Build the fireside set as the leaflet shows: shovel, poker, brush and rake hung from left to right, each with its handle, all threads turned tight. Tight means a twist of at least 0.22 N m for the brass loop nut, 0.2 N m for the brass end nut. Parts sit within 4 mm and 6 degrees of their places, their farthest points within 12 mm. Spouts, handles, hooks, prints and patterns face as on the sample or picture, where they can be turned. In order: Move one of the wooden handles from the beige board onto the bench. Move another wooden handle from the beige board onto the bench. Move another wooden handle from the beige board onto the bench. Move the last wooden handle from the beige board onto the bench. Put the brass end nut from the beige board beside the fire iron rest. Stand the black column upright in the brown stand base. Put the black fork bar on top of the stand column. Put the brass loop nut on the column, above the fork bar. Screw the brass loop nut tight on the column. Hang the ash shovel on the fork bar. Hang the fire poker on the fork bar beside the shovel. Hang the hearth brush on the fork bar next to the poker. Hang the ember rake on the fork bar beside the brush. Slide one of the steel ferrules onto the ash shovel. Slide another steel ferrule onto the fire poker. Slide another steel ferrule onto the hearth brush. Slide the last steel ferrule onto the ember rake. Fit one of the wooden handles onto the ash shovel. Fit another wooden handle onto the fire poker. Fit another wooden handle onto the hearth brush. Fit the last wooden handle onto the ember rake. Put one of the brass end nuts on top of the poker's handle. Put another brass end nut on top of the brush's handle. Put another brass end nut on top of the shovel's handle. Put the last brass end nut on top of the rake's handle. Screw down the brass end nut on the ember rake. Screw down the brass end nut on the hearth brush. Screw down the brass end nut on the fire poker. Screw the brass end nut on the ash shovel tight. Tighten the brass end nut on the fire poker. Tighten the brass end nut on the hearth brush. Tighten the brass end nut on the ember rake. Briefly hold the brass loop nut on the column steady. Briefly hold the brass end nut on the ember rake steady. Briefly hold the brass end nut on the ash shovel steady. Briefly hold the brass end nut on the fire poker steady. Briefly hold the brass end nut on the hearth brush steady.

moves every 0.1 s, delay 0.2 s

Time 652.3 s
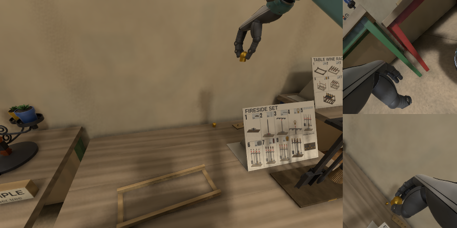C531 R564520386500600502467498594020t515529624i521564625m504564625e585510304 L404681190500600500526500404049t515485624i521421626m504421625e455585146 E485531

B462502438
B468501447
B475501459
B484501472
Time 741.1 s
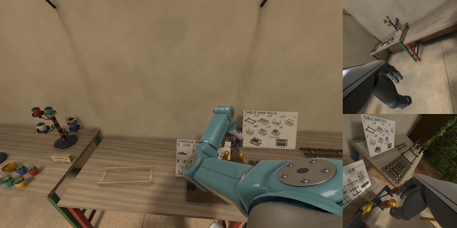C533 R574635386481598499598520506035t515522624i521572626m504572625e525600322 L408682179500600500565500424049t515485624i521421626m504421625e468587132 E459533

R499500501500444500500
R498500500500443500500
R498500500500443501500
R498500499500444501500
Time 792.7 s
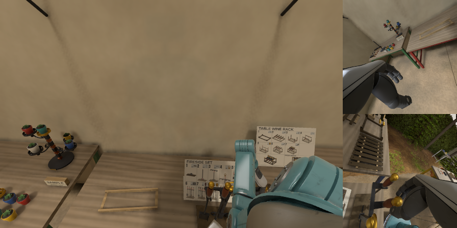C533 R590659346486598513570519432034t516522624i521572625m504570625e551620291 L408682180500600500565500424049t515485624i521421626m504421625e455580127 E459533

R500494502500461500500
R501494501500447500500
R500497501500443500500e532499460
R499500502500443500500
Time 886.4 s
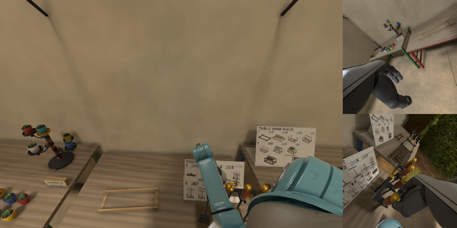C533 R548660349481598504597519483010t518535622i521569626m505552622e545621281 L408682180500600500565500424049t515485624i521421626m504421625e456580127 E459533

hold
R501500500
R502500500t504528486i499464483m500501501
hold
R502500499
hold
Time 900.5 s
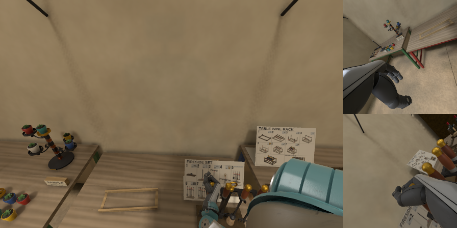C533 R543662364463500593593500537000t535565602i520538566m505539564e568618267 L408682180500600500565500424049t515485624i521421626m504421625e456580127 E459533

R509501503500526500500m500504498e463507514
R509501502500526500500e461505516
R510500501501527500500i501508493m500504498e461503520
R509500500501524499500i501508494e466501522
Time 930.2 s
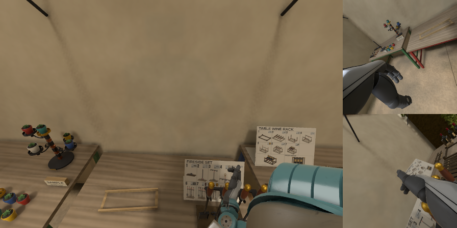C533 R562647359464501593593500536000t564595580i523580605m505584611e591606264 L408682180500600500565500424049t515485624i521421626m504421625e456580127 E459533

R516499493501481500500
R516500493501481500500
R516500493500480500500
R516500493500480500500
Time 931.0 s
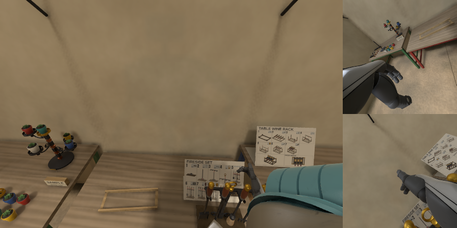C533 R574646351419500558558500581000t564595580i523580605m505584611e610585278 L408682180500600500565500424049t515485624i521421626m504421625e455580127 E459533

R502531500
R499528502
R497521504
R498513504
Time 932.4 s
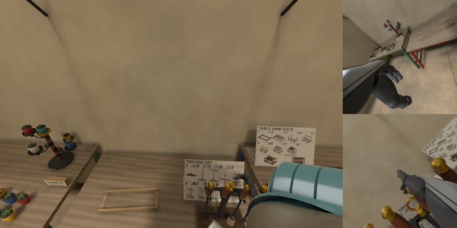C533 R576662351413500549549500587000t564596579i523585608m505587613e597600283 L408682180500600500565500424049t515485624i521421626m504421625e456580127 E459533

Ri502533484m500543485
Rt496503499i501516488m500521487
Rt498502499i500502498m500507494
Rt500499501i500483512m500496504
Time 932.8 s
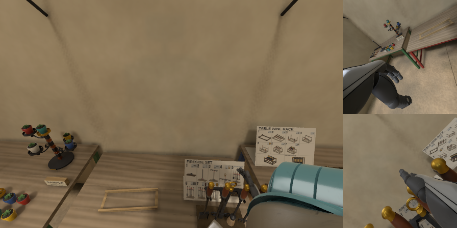C533 R576662351413501549549500587027t560601575i526640600m504646609e598600283 L408682180500600500565500424049t515485624i521421626m504421625e456580127 E459533

Rt498490510i497432517m500456521
Rt493479519i495406484m501405503
Rt482470522i495426452m501402456
Rt477475516m500442438
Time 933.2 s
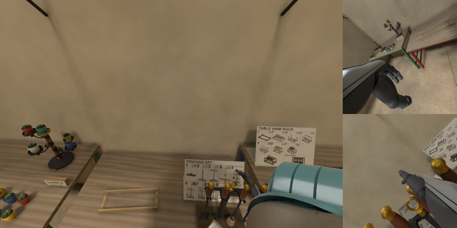C533 R576662351413501549549500587000t558596582i524594618m505620623e598600283 L408682180500600500565500424049t515485624i521421626m504421625e455580127 E459533

Rt483484509
Rt492494502
Rt498496501i500500495m500500496
R501500500500502500500i500501495m500500497
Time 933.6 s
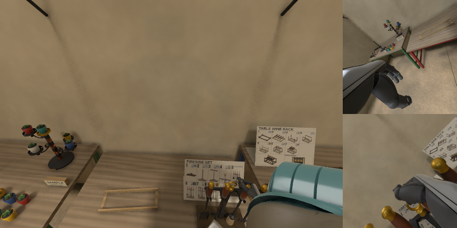C533 R576662351413500549549500587000t536568602i520540570m505540566e598600283 L408682180500600500565500424049t515485624i521421626m504421625e456580127 E459533

R502500503500510500500t499498502i500501494
R504500506500520500500t499499500i500502494
R505500508500525500500i500502493m500501498
R506501508500525500500e494507482
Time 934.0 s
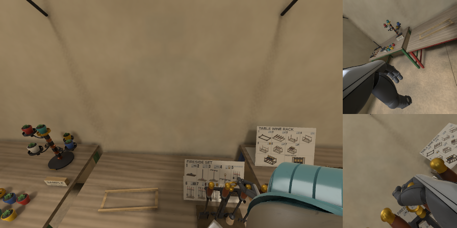C533 R576662353418500557557500582000t535565603i520539568m505539564e598600281 L408682180500600500565500424049t515485624i521421626m504421625e456580127 E459533

R506501507500525500500i501503493m501502499e490510484
R507500507500526500500
R508500506500526500500i501504494
R508500506500526500500i501505493
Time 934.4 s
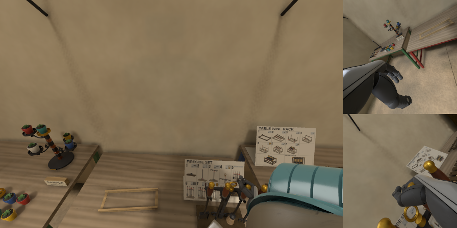C533 R580662357444500583583500556000t535565602i520539566m506539563e596603273 L408682180500600500565500424049t515485624i521421626m504421625e456580127 E459533

R508500505501526500500
R508500504501525500500i501506493m499502500
R508500503500525500500
R509500503500526500500i501506493
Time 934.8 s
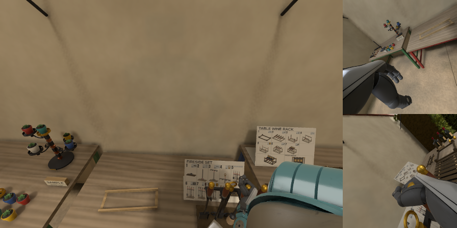C533 R585662360479500598598500521000t535565602i520539566m506540563e586609268 L408682180500600500565500424049t515485624i521421626m504421625e456580127 E459533

R509500502500526500500i501507493
R509500501500524500500m500502499
R505500500500515499500
R502500500500506499500
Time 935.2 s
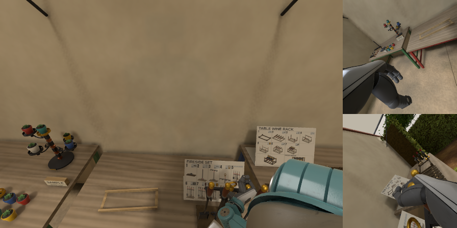C533 R590662361516500599599501484000t535565602i520540566m505540564e574616269 L408682180500600500565500424049t515485624i521421626m504421625e456580127 E459533

hold
hold
R497500500501494500500i501507492e509497498
R495500500500489500500
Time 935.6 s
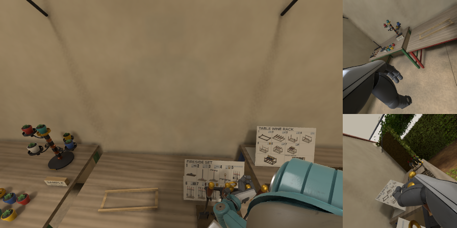C533 R592662361525501597597500475000t535565602i520540566m505540564e569618271 L408682180500600500565500424049t515485624i521421626m504421625e455580127 E459533

R495500499500486500500
R495500499500487500500m500502500
R496500499500491500500
hold
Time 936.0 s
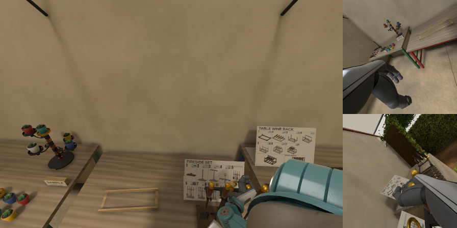C533 R589662361509501600600500491000t535565602i520540566m505540564e574616269 L408682180500600500565500424049t515485624i521421626m504421625e456580127 E459533

R500500500
hold
hold
hold
Rm499501499
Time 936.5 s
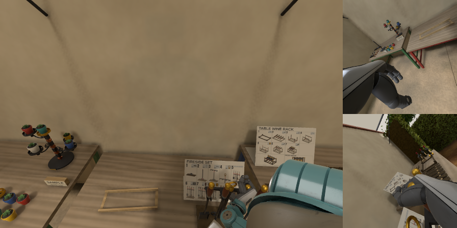C533 R589662361504501600600501496000t535565602i520540566m506541564e577615268 L408682180500600500565500424049t515485624i521421626m504421625e456580127 E459533

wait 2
Rt501502500i500499503m500500501
Rt511511495i501506530m500496514
Rt521520489i505546553m500519550
Rt520529480i506590536m499574558
R500499500t511529476i505592502m499608524
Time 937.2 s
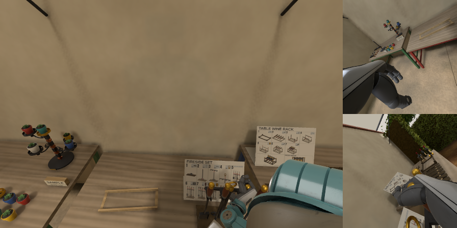C533 R589662361504501600600501496000t539567602i521539574m505538568e577615268 L408682180500600500565500424049t515485624i521421626m504421625e456580127 E459533

Rt500521481i503558478m499587491
Rt493513489m500541481
R501501500t497504496i500504496m500510493
Rt500500501i499484510m500493504
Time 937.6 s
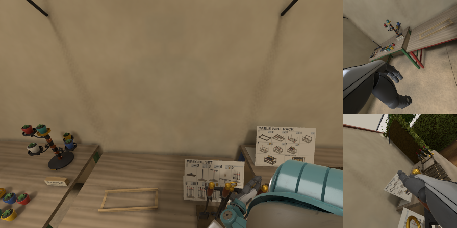C533 R589662361504501600600500496021t560600577i526635605m504636616e577615267 L408682180500600500565500424049t515485624i521421626m504421625e456580127 E459533

Rt505496503i497460513m500469511
Rt504496504i497449504m500450505
Rt505494504i498460495m501453496
Ri499481494
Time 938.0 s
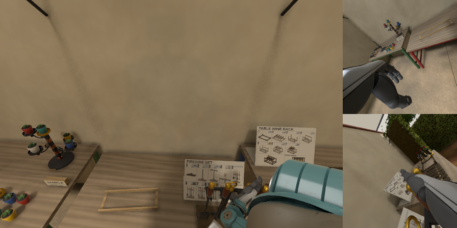C533 R589662361504501600600500496010t558602575i525621611m504633616e577615268 L408682180500600500565500424049t515485624i521421626m504421625e456580127 E459533

Rt503498501i500493496
Rt502498501m500496498
hold
Rt501498501
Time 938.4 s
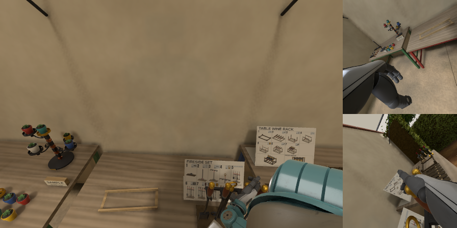C533 R589662360504501600600501496000t563597579i523582606m505586613e577615268 L408682180500600500565500424049t515485624i521421626m504421625e456580127 E459533

Rt499500500
Rt499500500
R499500500501497499500
R494499498501485499500
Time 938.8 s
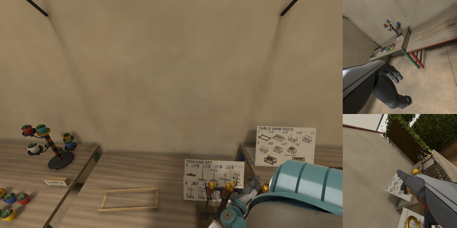C533 R589662361504501600600501496000t565596580i523580605m505584612e577615268 L408682180500600500565500424049t515485624i521421626m504421625e456580127 E459533

R488499494500471500500
R487500490500464500500
R488501489500462500500e538474513
R490501490499462500500e533475523
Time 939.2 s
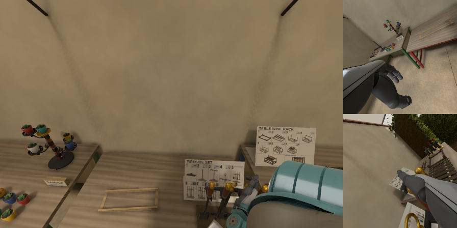C533 R585662359483500599599500517000t564596580i523580605m505584612e584611266 L408682180500600500565500424049t515485624i521421626m504421625e456580127 E459533

R491500492499463500500
R492500492500463500500
R493500492500465501500
R496499495499477501500
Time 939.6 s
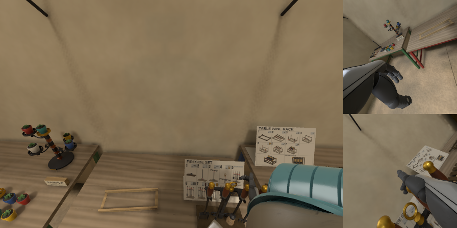C533 R579662354434501575575500566000t564596580i523580605m505584612e597601274 L408682180500600500565500424049t515485624i521421626m504421625e455580127 E459533

hold
R500500500500499500500
R500500500
hold
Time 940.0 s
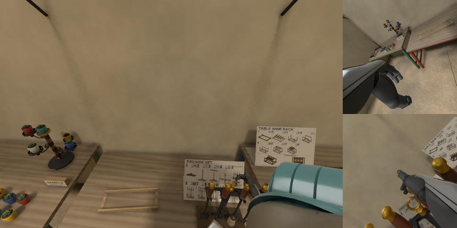C533 R576662351413500548548501587000t564596580i523580605m505584612e598600283 L408682180500600500565500424049t515485624i521421626m504421625e455580127 E459533

Rt500501499i500507504m500503502
Rt497504497i501528509m500520508
Rt496505496i502546504m499544506
Rt492507496i503550489m499557492
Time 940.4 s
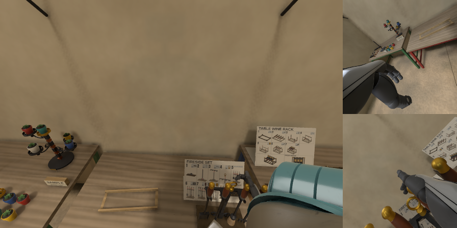C533 R576662351413500549549500587000t564596580i523582606m505585612e598600283 L408682180500600500565500424049t515485624i521421626m504421625e455580127 E459533

Rt495504497i502533484m499544484
Rt497502498i501514489m500522486
Rt497501501i500504496m500506494
Rt501498503i500481513m500492506
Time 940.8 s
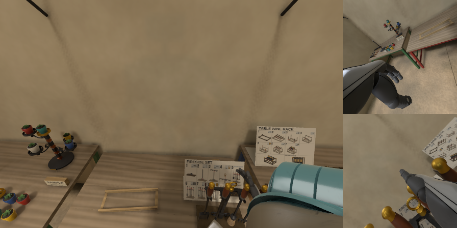C533 R576662351413500549549500587024t558602575i526638602m504644610e598600283 L408682180500600500565500424049t515485624i521421626m504421625e456580127 E459533

Rt502489511i497430517m500452521
Rt495478519i495405483m501404501
Rt482469522i495427451m501406458
Rt478477514m501443443
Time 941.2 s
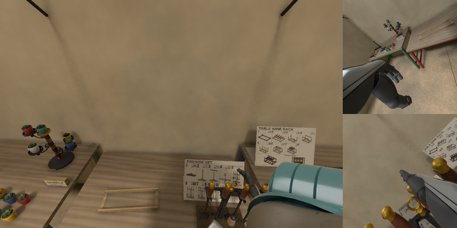C533 R576662351413501549549500587009t558599579i526614616m504634616e598600283 L408682180500600500565500424049t515485624i521421626m504421625e456580127 E459533

Rt484484508
Rt492495501i499500493m500498487
Rt498496501i500501494m500500493
Rt499497501i500501493m500501495
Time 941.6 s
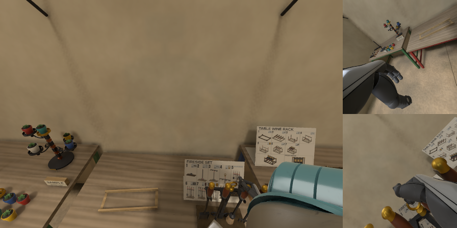C533 R576662351413500549549500587000t537570601i521540570m506540571e598600283 L408682180500600500565500424049t515485624i521421626m504421625e456580127 E459533

hold
Ri500502493
Ri500503493
R501500502500507500500i500503493m500501499
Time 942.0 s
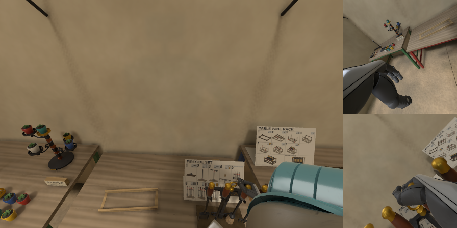C533 R576662351413500549549500587000t535566602i520539568m506540565e598600283 L408682180500600500565500424049t515485624i521421626m504421625e456580127 E459533

R503500506500517500500
R504500507501523500500i501504493
R505500508501525500500i501505493
R506501508500525500500i501505493
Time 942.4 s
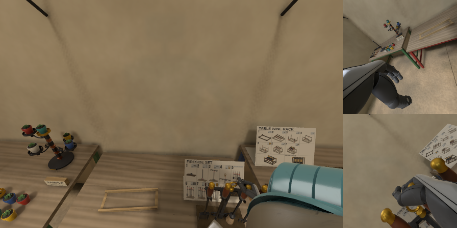C533 R577662353419501558558501581000t535565602i520539566m506540564e598600280 L408682180500600500565500424049t515485624i521421626m504421625e455580127 E459533

R507501507500526500500i501506493
R507500506500526500500e483514485
R507500506500526500500i501507493m499501499
R508500506501525500500
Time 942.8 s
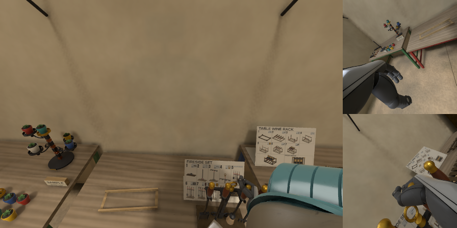C533 R580662357445500584584500555000t535565602i520539566m506540564e594604271 L408682180500600500565500424049t515485624i521421626m504421625e456580127 E459533

R508500505501525500500i501507493
R509500504500526500500
R509500503500526500500m500501500
R509500502501526500500
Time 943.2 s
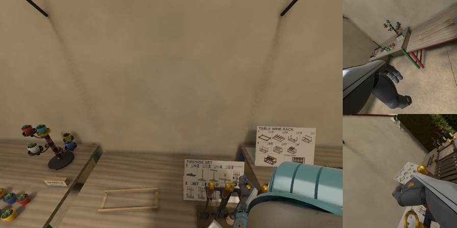C533 R585662360479500598598500521000t535565602i520540565m505540563e585611267 L408682180500600500565500424049t515485624i521421626m504421625e456580127 E459533

R509500501500526500500i501507493
R507500500500520500500
hold
R501500500500503499500m500502501
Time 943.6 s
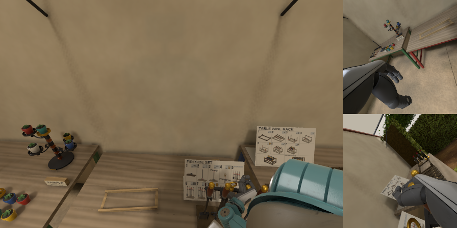C533 R591662361516501599599501484000t535565602i520540565m505540563e572617269 L408682180500600500565500424049t515485624i521421626m504421625e455580127 E459533

hold
hold
R498500500501497500500
R496500500501491500500
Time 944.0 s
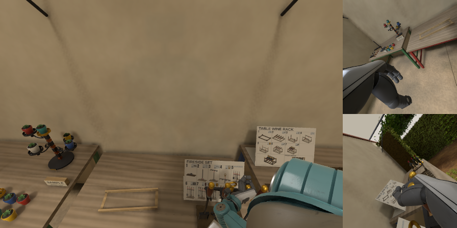C533 R592662361524501597597500476000t535565602i520539565m505540564e569618270 L408682180500600500565500424049t515485624i521421626m504421625e455580127 E459533

R495500500500487500500
R495500499500487500500e519493495
R496500499500490500500
Rm501500499
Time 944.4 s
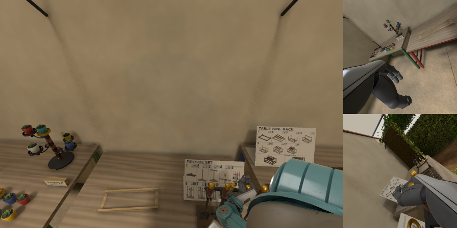C533 R590662361513501599599500487000t535565602i520540565m505541565e572617268 L408682180500600500565500424049t515485624i521421626m504421625e456580127 E459533

hold
hold
Ri500501500m499500500
Rt505504499i500499514m499497505
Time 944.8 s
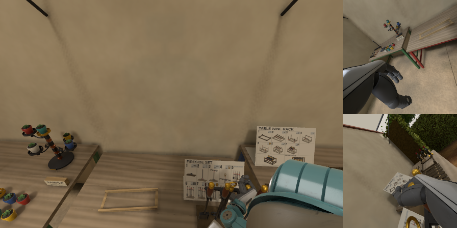C533 R589662360505501600600501495000t535565602i520540565m506540564e576615267 L408682180500600500565500424049t515485624i521421626m504421625e456580127 E459533

Rt517514493i503523546m499506536
Rt522525484i506574548m499549561
Rt516532476i506600515m499608534
Rt505526476i504579485m499600504
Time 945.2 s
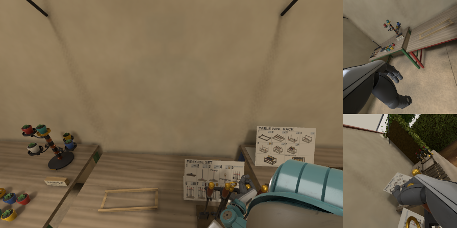C533 R589662360505501600600500495000t542569602i520540585m505537576e576615267 L408682180500600500565500424049t515485624i521421626m504421625e456580127 E459533

Rt494517484
R500501500t498506493i500508492
Rt498502498i499492506m500499500
Rt501499502i497469514m500479510
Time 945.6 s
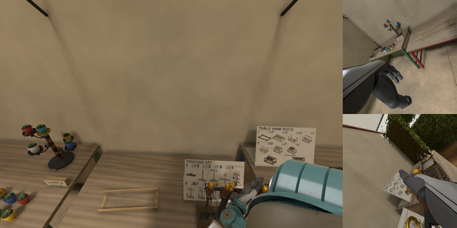C533 R589662361505501600600500495025t559602575i527640601m504643612e576615267 L408682180500600500565500424049t515485624i521421626m504421625e456580127 E459533

R500501500501499500500t502497503i497450508m501456509
Rt506494505i498453497m501451501
Rt505494504i499474493m500464493
Ri500491496
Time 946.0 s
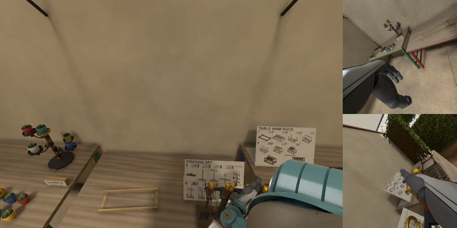C533 R589662360504501600600500496000t560602575i524608613m504622620e576615267 L408682180500600500565500424049t515485624i521421626m504421625e456580127 E459533

Rt500498502i500497498m500493496
Rt501499501
hold
hold
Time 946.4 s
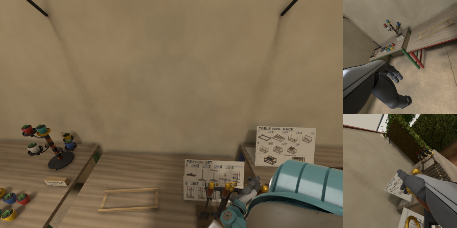C533 R589662360504500600600500496000t564596579i523582606m505586612e576615268 L408682180500600500565500424049t515485624i521421626m504421625e456580127 E459533

hold
R494499498500485500500
R488499495500470500500
R487500491500463500500
R488501489500462500500
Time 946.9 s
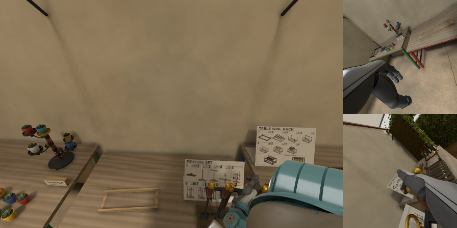C533 R587662360490500599599500510000t565596580i523581605m505584611e579614267 L408682180500600500565500424049t515485624i521421626m504421625e456580127 E459533

R490501490500462500500
R491500491500462500500
R492499492500463500500
R494499492500465500500
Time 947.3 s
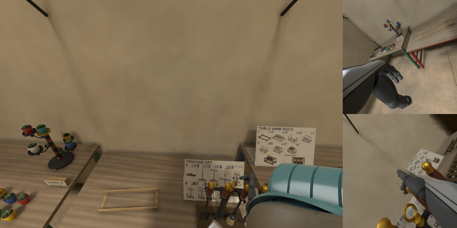C533 R579662355439500579579500561000t565596580i523581605m505584611e594604270 L408682180500600500565500424049t515485624i521421626m504421625e455580127 E459533

R497500495499478500500
R498500499499492500500
hold
hold
